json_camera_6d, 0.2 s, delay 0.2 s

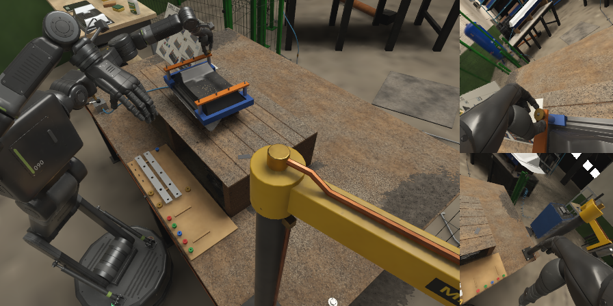R -247 -112 747, 5 69 72, 94 21 -26, 96, tips 15 -12 123, 21 106 124, 4 106 125, -13 107 122, -28 104 102. L -108 -506 1447, 5 68 73, -45 67 -59, 16, tips 16 -25 124, 15 -66 126, 6 -45 75, -10 -41 67, -22 -40 60. Base. Camera 1090, -5 -69 -73
{"right": {"position": [-0.247, -0.112, 0.747], "rotation": [0.334, -0.695, 0.637, 0.941, 0.210, -0.264], "gripper": 0.096, "thumb": [0.015, -0.012, 0.123], "index": [0.021, 0.106, 0.124], "middle": [0.004, 0.106, 0.125], "ring": [-0.013, 0.107, 0.122], "little": [-0.028, 0.104, 0.102]}, "left": {"position": [-0.108, -0.506, 1.447], "rotation": [0.890, 0.298, -0.344, -0.452, 0.666, -0.593], "gripper": 0.016, "thumb": [0.016, -0.025, 0.124], "index": [0.015, -0.066, 0.126], "middle": [0.006, -0.045, 0.075], "ring": [-0.010, -0.041, 0.067], "little": [-0.022, -0.040, 0.060]}, "base": [0.000, 0.000, 0.000]}

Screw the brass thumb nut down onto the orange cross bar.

{"right": {"position": [-0.246, -0.112, 0.747], "rotation": [0.334, -0.694, 0.637, 0.941, 0.210, -0.264], "gripper": 0.096, "thumb": [0.015, -0.012, 0.123], "index": [0.021, 0.106, 0.124], "middle": [0.004, 0.106, 0.125], "ring": [-0.013, 0.107, 0.122], "little": [-0.028, 0.104, 0.102]}, "left": {"position": [-0.108, -0.506, 1.447], "rotation": [0.890, 0.298, -0.344, -0.452, 0.666, -0.593], "gripper": 0.000, "thumb": [0.012, -0.035, 0.123], "index": [0.018, -0.057, 0.124], "middle": [0.006, -0.045, 0.076], "ring": [-0.010, -0.041, 0.067], "little": [-0.021, -0.040, 0.059]}, "base": [0.000, 0.000, 0.000]}
